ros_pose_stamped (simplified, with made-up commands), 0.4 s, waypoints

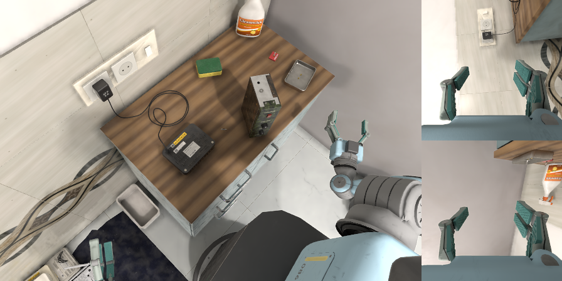R 111 -581 138, 36 -93 -1, 93 36 0, 92. L 469 166 175, 77 -64 0, 6 8 -100, 90. Camera 247 53 952, 20 -34 -92, -80 -59 4
right_pose: {position: {x: 0.1115, y: -0.5809, z: 0.1382}, orientation: {x: 0.402, y: 0.587, z: -0.397, w: 0.580}}
right_gripper: {position: 0.0922}
left_pose: {position: {x: 0.4691, y: 0.1661, z: 0.1750}, orientation: {x: -0.272, y: 0.655, z: -0.623, w: 0.331}}
left_gripper: {position: 0.0896}

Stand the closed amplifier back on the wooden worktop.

finished: true
